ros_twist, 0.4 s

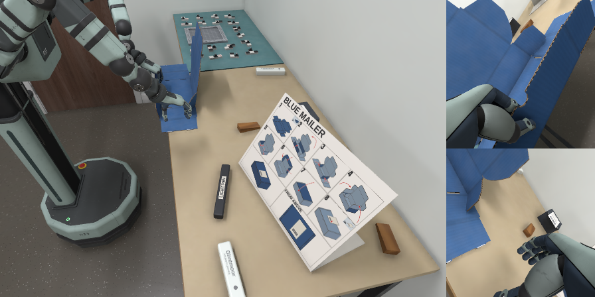R 559 -251 908, -1 -1 -100, 96 27 -1, 62, tips 12 2 104, 18 77 105, 3 77 105, -10 77 103. L 476 114 826, 8 -2 -100, -96 28 -9, 0, tips 15 -33 104, 18 -44 106, 2 -40 104, -10 -37 101. Base. Camera 598 -1027 1511, 12 69 -71, 99 -16 1

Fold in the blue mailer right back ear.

right_twist: {linear: {x: 0.000, y: 0.000, z: 0.000}, angular: {x: 0.00, y: 0.00, z: 0.00}}
right_gripper: {position: 0.062}
right_thumb: {thumb_x: 0.000, thumb_y: 0.000, thumb_z: 0.000}
right_index: {index_x: 0.000, index_y: 0.000, index_z: 0.000}
right_middle: {middle_x: 0.000, middle_y: 0.000, middle_z: 0.000}
right_ring: {ring_x: 0.000, ring_y: 0.000, ring_z: 0.000}
left_twist: {linear: {x: -0.015, y: -0.130, z: 0.001}, angular: {x: -0.01, y: 0.00, z: 0.20}}
left_gripper: {position: 0.000}
left_thumb: {thumb_x: -0.003, thumb_y: -0.001, thumb_z: -0.001}
left_index: {index_x: -0.001, index_y: 0.002, index_z: -0.003}
left_middle: {middle_x: 0.001, middle_y: -0.002, middle_z: 0.003}
left_ring: {ring_x: 0.001, ring_y: -0.002, ring_z: 0.003}
cmd_vel: {linear: {x: 0.000, y: 0.000}, angular: {z: 0.000}}
